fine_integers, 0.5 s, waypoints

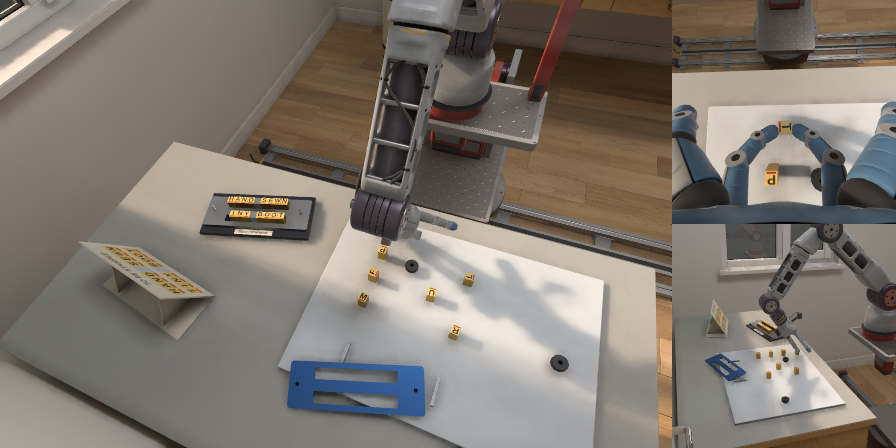R 698 -11 56, -55 0 -83, 0 100 0, 126, tips 18 -98 132, 18 104 128, -18 17 149, -18 -14 148. Camera 1184 108 758, -50 -29 -82, -39 92 -8
69783,-1064,5564,-8,-25557,60,12610,1842,-9764,13243,1842,10355,12795,-1842,1673,14883,-1842,-1432,14772

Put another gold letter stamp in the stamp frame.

69789,-1071,5364,-28,-25548,24,12610,1842,-9808,13249,1842,10354,12857,-1842,1184,14713,-1842,-1038,14646
